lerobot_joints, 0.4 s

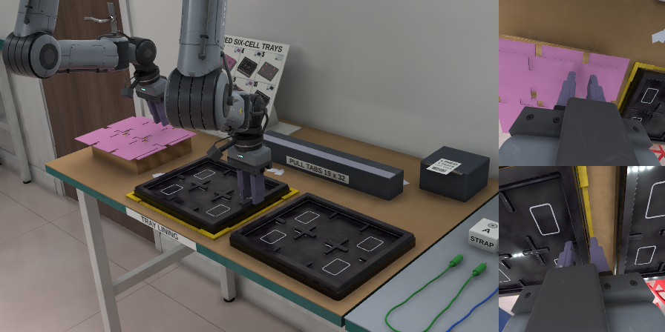R joints -30 15 -31 105 11 -71 24, 175 -138 43, 0 0 -100, -1 -100 0, 28. L joints -32 -8 17 114 -18 -69 -1, 268 299 102, 21 0 -98, 0 -100 0, 24. Torso joints 652. Base. Camera -727 -1087 732, 62 66 -42, 70 -71 -7
{"right_j1.pos": -30.0, "right_j2.pos": 15.5, "right_j3.pos": -31.4, "right_j4.pos": 105.0, "right_j5.pos": 11.3, "right_j6.pos": -71.3, "right_j7.pos": 24.2, "right_grip.pos": 30, "left_j1.pos": -31.7, "left_j2.pos": -8.1, "left_j3.pos": 17.0, "left_j4.pos": 113.7, "left_j5.pos": -17.7, "left_j6.pos": -68.9, "left_j7.pos": -1.2, "left_grip.pos": 25, "t1.pos": 652.2, "forward.pos": 0.0, "left.pos": 0.0, "turn_left.pos": 0.0}

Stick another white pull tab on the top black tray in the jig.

{"right_j1.pos": -24.0, "right_j2.pos": 10.8, "right_j3.pos": -25.7, "right_j4.pos": 105.1, "right_j5.pos": 9.0, "right_j6.pos": -77.4, "right_j7.pos": 22.6, "right_grip.pos": 30, "left_j1.pos": -31.7, "left_j2.pos": -8.1, "left_j3.pos": 17.0, "left_j4.pos": 113.7, "left_j5.pos": -17.7, "left_j6.pos": -68.9, "left_j7.pos": -1.2, "left_grip.pos": 25, "t1.pos": 652.2, "forward.pos": 0.0, "left.pos": 0.0, "turn_left.pos": 0.0}
